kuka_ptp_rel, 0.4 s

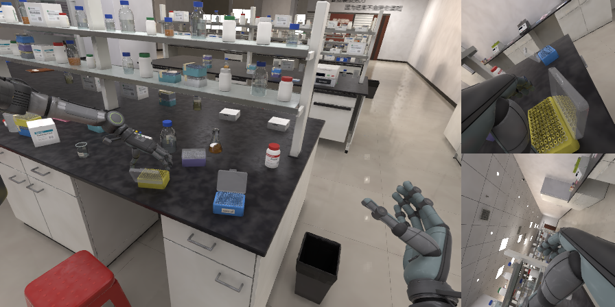R joints 52 7 34 126 -57 -6, 843 -15 364, -15 91 38, 99 16 0, 108, tips 18 -8 148, 25 119 149, 5 119 149, -15 119 145, -33 119 125. L joints -24 69 83 121 -37 -71, 381 698 79, 13 -5 -99, -91 40 -14, 114, tips 17 27 137, 25 -139 139, 4 -140 139, -15 -140 135, -34 -137 112. Torso joints 852. Camera 388 -292 669, 31 83 -47, 95 -32 4

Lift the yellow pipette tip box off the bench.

R: GRIP(108.8)
L: PTP_REL {A1 3.67, A2 -5.34, A3 -4.48, A4 -4.52, A5 -2.53, A6 -1.55}
L: SET_thumb({thumb_x 0.4, thumb_y -3.3, thumb_z 3.3})
L: SET_index({index_x 0.0, index_y 2.8, index_z 2.2})
L: SET_middle({middle_x 0.0, middle_y 3.0, middle_z 2.6})
L: SET_ring({ring_x 0.0, ring_y 3.7, ring_z 2.6})
L: SET_little({little_x 0.0, little_y 4.6, little_z 3.6})
